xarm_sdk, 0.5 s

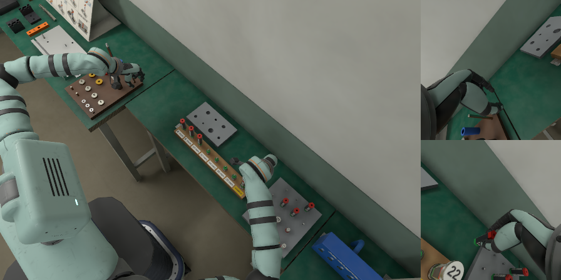R 624 -193 913, 1 1 -100, 100 0 1, 5, tips 13 26 105, 13 50 105, 5 37 53. L 520 377 952, 0 0 -100, -100 1 0, 17, tips 13 -19 104, 13 -60 106, 5 -37 62. Base. Camera 245 -327 1836, 31 33 -89, 72 -69 0
right.set_servo_cartesian([623.9, -192.6, 912.7, 179.4, -0.4, 89.8])
right.set_gripper_position(55)
right.move_thumb(12.7, 25.9, 104.6)
right.move_index(13.3, 50.4, 105.5)
right.move_middle(5.2, 37.1, 53.2)
left.set_servo_cartesian([520.3, 377.3, 951.7, 179.8, 0.0, -90.5])
left.set_gripper_position(180)
left.move_thumb(12.8, -18.8, 104.4)
left.move_index(13.3, -60.2, 105.6)
left.move_middle(5.3, -36.7, 62.1)
base.move(0.0, 0.0, 0.0)

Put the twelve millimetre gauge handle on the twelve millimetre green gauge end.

right.set_servo_cartesian([586.5, -82.8, 925.7, 179.6, -0.5, 89.8])
right.set_gripper_position(0)
right.move_thumb(13.7, 38.3, 100.6)
right.move_index(15.0, 39.3, 101.5)
right.move_middle(5.2, 37.8, 52.7)
left.set_servo_cartesian([520.4, 377.5, 952.1, 179.8, -0.1, -90.5])
left.set_gripper_position(182)
left.move_thumb(12.9, -18.6, 104.4)
left.move_index(13.2, -59.7, 105.6)
left.move_middle(5.3, -36.8, 62.3)
base.move(-0.1, 0.1, 0.0)
